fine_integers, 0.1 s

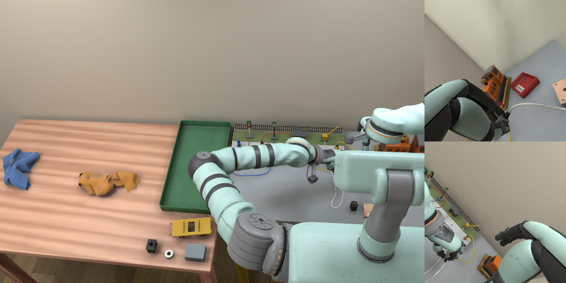R 403 -41 327, 0 0 -100, 100 0 0, 81, tips 13 -10 103, 18 89 104, 3 90 105. L 462 -8 119, 7 -32 -95, -42 85 -32, 7, tips 12 -30 104, 17 -49 105, 3 -49 105. Camera -347 192 1236, 62 16 -77, 11 -99 -11
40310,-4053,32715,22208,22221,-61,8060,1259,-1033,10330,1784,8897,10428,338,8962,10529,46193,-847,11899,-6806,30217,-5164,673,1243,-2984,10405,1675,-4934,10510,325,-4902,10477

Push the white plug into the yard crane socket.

40305,-4052,32716,22201,22212,-74,8060,1258,-1032,10331,1784,8896,10429,337,8961,10529,46799,1360,12005,-8357,30152,-7003,0,1383,-4662,9789,1663,-3813,10074,364,-4277,10196
